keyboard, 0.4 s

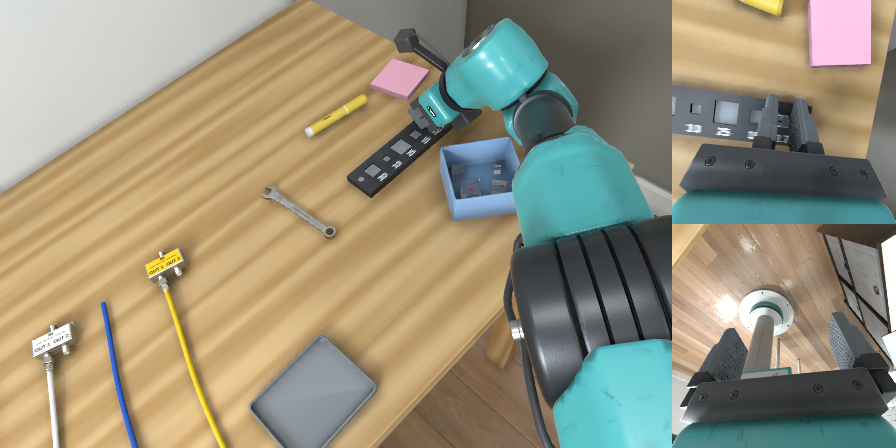R 426 368 331, 0 100 0, 95 0 32, 94. L 58 562 586, -43 78 45, 73 0 68, 16. Camera 596, -12 82 56, 99 15 0

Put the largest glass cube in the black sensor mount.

L> d25 r39 s36 k3 q14 l8 z3
